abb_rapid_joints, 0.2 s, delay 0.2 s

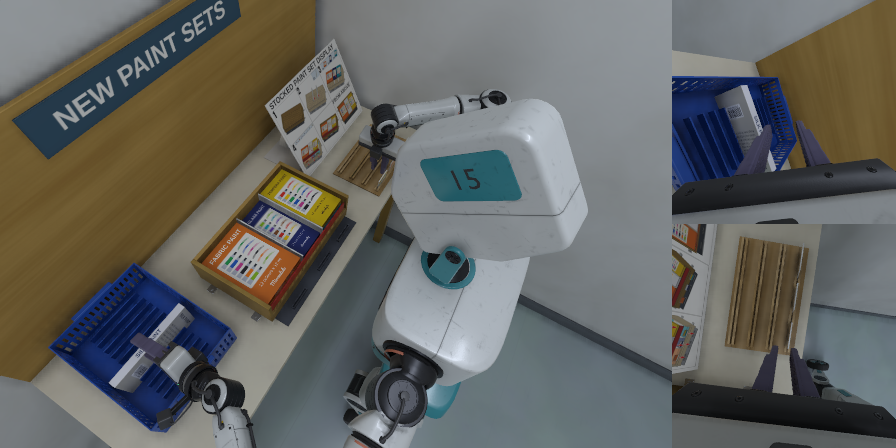R joints 110 79 -109 122 -95 97 -47, 359 -407 121, 0 -21 -98, -100 1 0, 22. L joints 95 89 -109 125 16 -40 -22, 559 394 192, 92 3 -40, 39 -16 90, 45. Torso joints 393. Base. Camera 137 373 1057, 21 -47 -85, -87 -49 5
T_ROB_R: MoveAbsJ [110.4,78.9,-108.8,122.3,-94.9,97.3,-47.3], vmax, fine, tool0;
T_ROB_R: g_MoveTo 22.1;
T_ROB_L: MoveAbsJ [95.5,88.6,-108.7,125.5,16.0,-39.6,-21.6], vmax, fine, tool0;
T_ROB_L: g_MoveTo 44.9;
Set_torso [392.6];
Set_base [0.0,0.0,0.0];

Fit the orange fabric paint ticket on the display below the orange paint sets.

T_ROB_R: MoveAbsJ [106.4,88.2,-109.6,116.6,-103.6,94.0,-60.7], vmax, fine, tool0;
T_ROB_L: MoveAbsJ [95.5,88.5,-108.7,125.5,16.0,-39.6,-21.5], vmax, fine, tool0;
Set_base [-0.1,0.0,0.0];
